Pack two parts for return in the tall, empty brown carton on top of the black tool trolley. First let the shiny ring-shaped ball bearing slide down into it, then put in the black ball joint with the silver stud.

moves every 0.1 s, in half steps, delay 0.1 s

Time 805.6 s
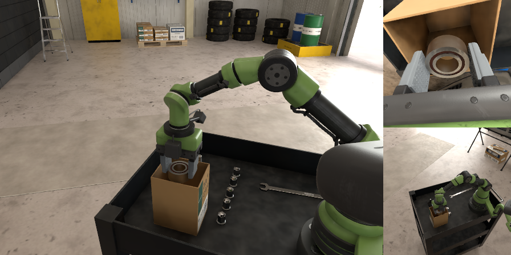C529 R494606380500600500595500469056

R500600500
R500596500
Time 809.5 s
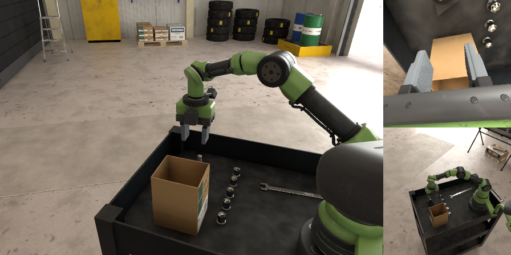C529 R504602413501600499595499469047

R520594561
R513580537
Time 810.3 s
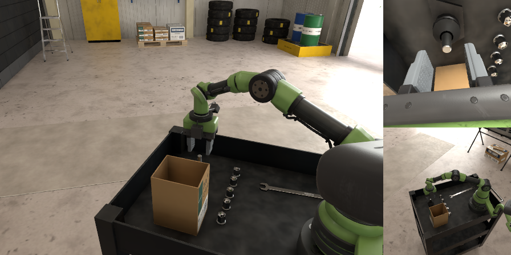C529 R508618424501600500595499469047

R500510500
R498526500
R498542500502500502500
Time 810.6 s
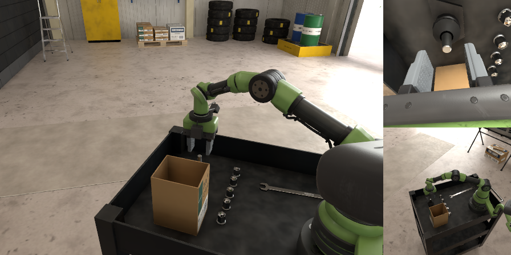C529 R508618424501600500595499469047

R498550498
R500542498
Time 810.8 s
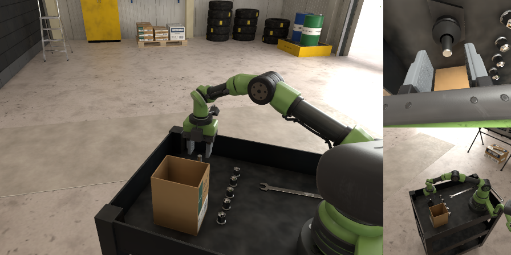C529 R508621424500600500595500469047

R500526498
R500512500
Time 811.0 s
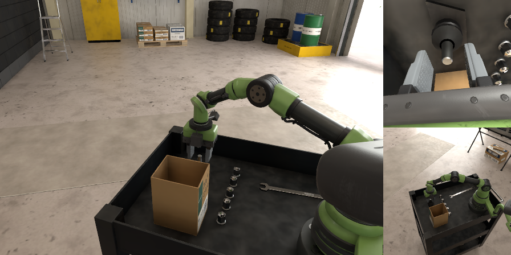C529 R508626424500600500595500469047

hold
R500500500500500500460
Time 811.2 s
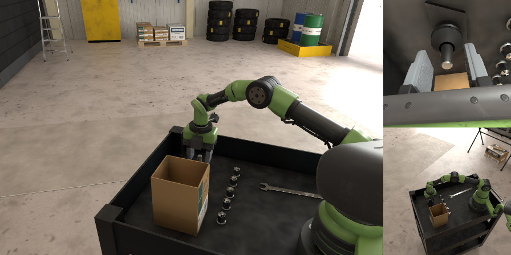C529 R508627424500600501595501470047

R500500500500500500460
R500500500500500500466
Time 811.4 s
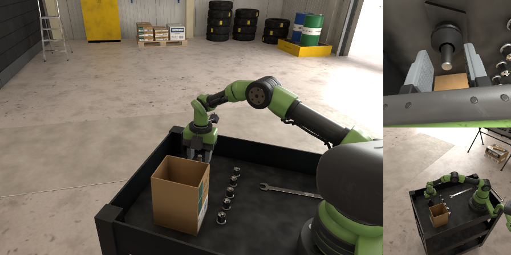C529 R508627424500600501595501469035

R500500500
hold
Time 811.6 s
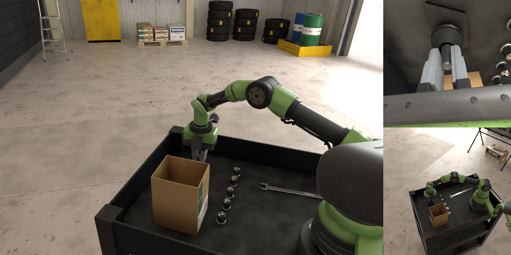C529 R508627424500600501595501470014

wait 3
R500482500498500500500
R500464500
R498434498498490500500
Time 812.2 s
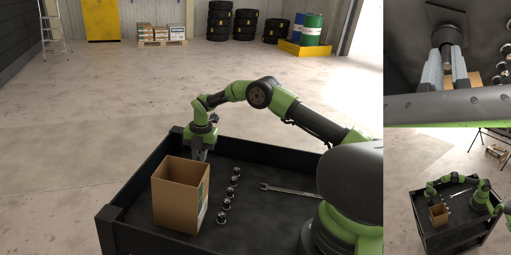C529 R508627424500600500595500469014

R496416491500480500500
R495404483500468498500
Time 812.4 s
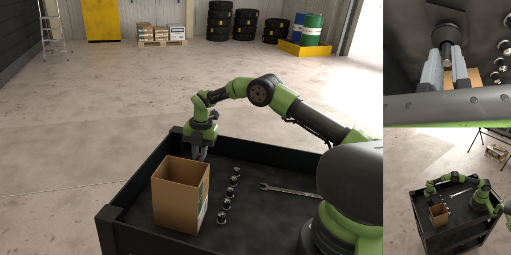C529 R508622424500600500596500471015

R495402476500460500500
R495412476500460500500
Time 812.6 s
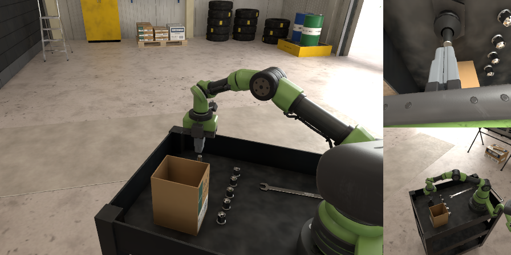C529 R507614423500600500598500478000

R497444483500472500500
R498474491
